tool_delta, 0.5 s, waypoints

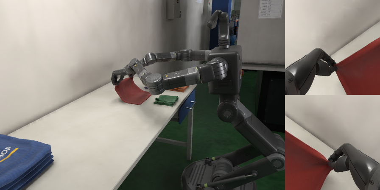R -108 476 1814, -33 93 14, -85 -36 38, 0, tips 15 39 124, 22 51 126, 5 51 125, -13 47 121, -27 49 110. L -200 471 1610, -33 93 15, 85 37 -38, 0, tips 18 -39 125, 22 -54 127, 7 -49 125, -13 -47 122, -28 -49 110. Base. Camera 1405, -1 33 94, 100 3 0

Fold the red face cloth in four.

R500508503499500500500t506539477i496476488m500489493r500500500l500500500 L500492505501500500500t504457475i497527487m498512493r500500500l500500500 B501500500
